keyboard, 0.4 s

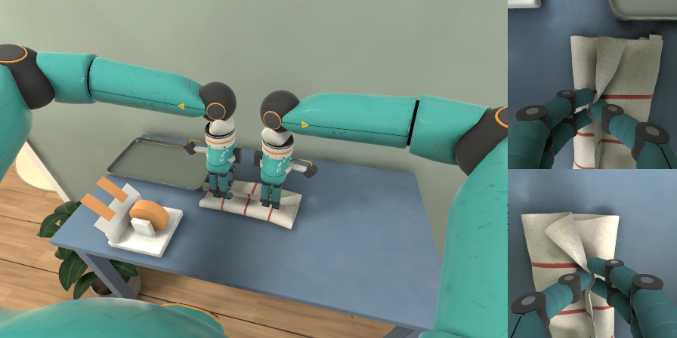R 44 484 401, -1 100 -2, -29 -2 -96, 0, tips 0 -9 147, 12 3 148, -12 4 148. L -68 484 431, 0 100 -3, 29 3 96, 0, tips 0 6 147, 12 -6 148, -12 -5 148. Base. Camera 539, 0 69 72, 100 0 0

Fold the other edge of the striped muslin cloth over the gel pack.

R> a2 f6 s5 L> a2 f5 s5
